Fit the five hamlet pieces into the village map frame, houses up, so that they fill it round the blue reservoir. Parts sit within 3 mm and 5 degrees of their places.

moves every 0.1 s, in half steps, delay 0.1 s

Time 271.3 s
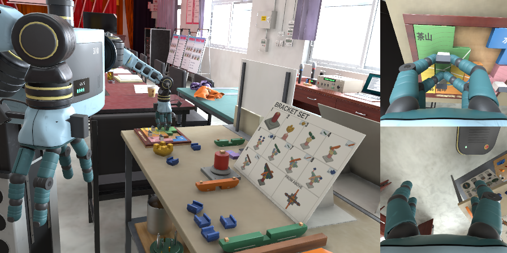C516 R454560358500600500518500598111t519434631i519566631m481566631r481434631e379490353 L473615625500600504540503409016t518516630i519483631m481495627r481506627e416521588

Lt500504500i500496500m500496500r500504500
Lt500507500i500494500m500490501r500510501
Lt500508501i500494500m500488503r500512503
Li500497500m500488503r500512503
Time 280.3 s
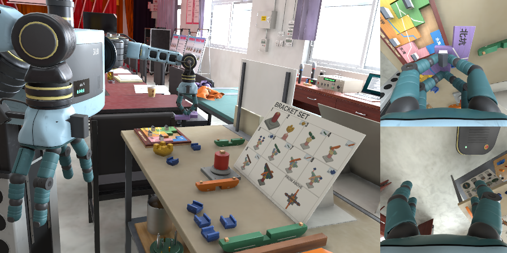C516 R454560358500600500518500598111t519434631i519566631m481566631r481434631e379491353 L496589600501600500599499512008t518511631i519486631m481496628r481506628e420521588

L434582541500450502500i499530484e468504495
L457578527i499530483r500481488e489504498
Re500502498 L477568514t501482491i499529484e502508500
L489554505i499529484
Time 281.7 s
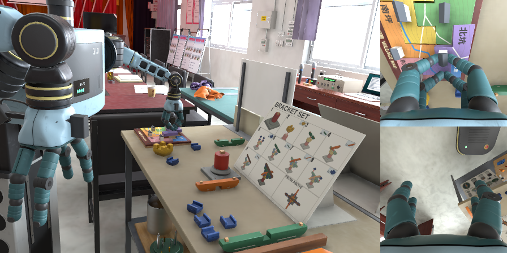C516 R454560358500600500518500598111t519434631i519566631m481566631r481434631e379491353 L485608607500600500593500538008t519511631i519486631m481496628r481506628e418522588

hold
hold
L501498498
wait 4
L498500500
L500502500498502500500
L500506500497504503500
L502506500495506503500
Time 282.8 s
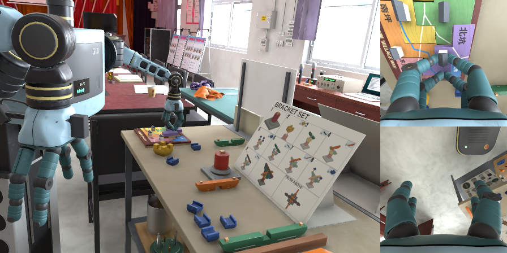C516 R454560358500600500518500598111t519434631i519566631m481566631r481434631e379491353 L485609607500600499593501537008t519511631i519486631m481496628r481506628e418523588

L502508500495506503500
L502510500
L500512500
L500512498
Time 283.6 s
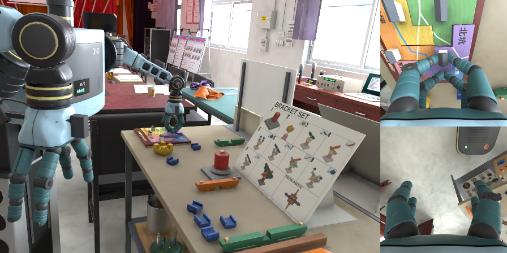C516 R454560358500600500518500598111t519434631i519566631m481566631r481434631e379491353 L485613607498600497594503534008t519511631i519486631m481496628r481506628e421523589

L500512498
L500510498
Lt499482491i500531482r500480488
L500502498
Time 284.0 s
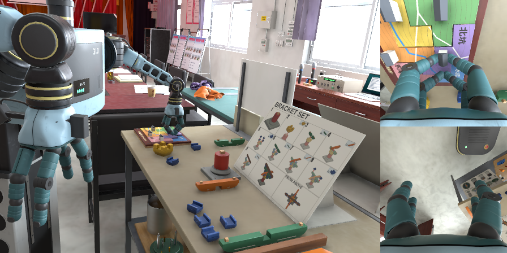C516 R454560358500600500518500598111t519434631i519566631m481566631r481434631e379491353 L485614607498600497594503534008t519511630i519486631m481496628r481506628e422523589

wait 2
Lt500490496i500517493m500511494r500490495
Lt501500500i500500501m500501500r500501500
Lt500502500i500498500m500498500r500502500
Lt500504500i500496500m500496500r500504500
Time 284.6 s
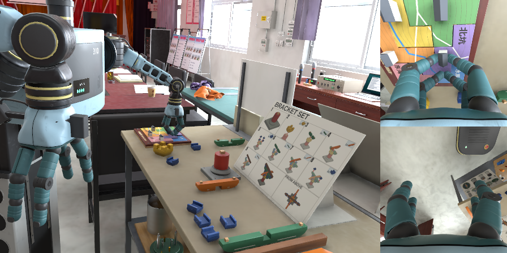C516 R454560358500600500518500598111t519434631i519566631m481566631r481434631e379491353 L485614607498600497594503534012t519513631i519485632m481494629r481508629e422523589

Lt499507500i500493499m500490501r500507501
Lt499508500i500493499m500489502r500509502
Lt499508500i500497499m500490502r500508502
Lt500506501m500493502r500506502
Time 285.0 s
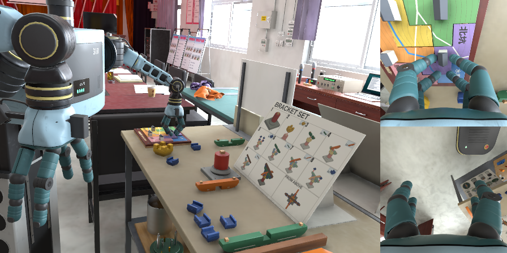C516 R454560358500600500518500598111t519434631i519566631m481566631r481434631e379491353 L485615607498600497594503534026t518521631i519479631m481484630r481516630e422523589

L500494500t500504500m500496501r500504501
L500486500
L498470500t500500501m500498500r500502500
L498452500t500497500
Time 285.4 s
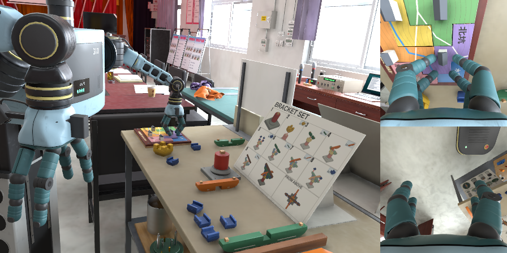C516 R454560358500600500518500598111t519434631i519566631m481566631r481434631e379491353 L486612607498600497594503534028t518523631i519479631m481481631r481519631e422523589

L493432498e468498493
L486412495i500501501
L477398489
L461392485t500499500
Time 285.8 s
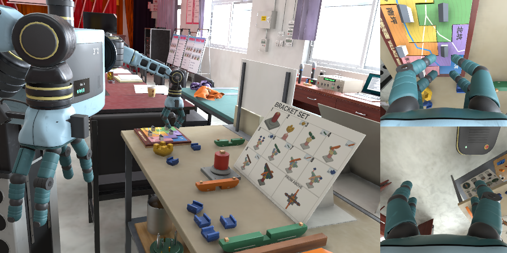C516 R454560358500600500518500598111t519434631i519566631m481566631r481434631e379491353 L484601606498600497594502535025t518521631i519479631m481480631r481520631e415522588

L450398479e433484477
L443412477e432486473
L447432478e445492476
L454452480
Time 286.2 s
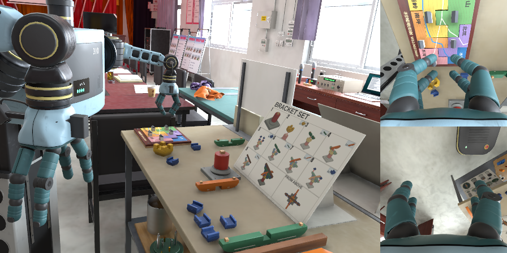C516 R454560358500600500518500598111t519434631i519566631m481566631r481434631e379491353 L476587603499600498594502535024t518520631i519480631m481480631r481520631e405519584

L466468486
L475480492
L486488495
hold
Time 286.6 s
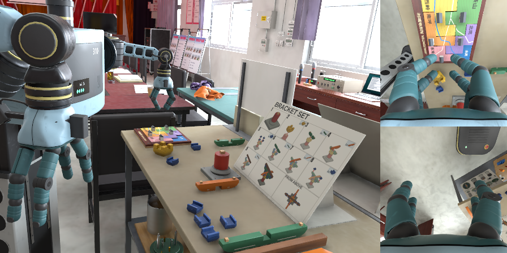C516 R454560358500600500518500598111t519434631i519566631m481566631r481434631e379491353 L472582602498600497594502534024t518520631i519480631m481480631r481520631e400518581

hold
hold
L500500498
hold
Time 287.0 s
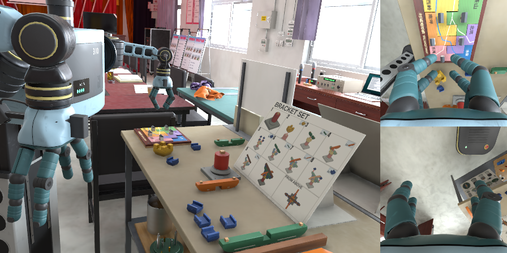C516 R454560358500600500518500598111t519434631i519566631m481566631r481434631e379491353 L472582601498600497594503534024t518520631i519480631m481480631r481520631e400518581

hold
hold
hold
hold
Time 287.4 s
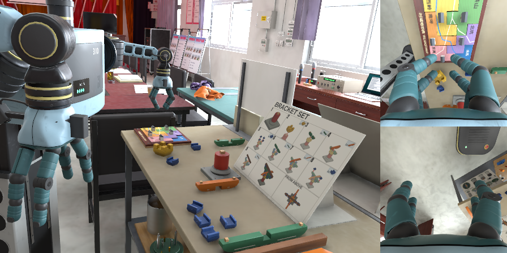C516 R454560358500600500518500598111t519434631i519566631m481566631r481434631e379491353 L472582601498600497594503534024t518520631i519480631m481480631r481520631e400518581

done
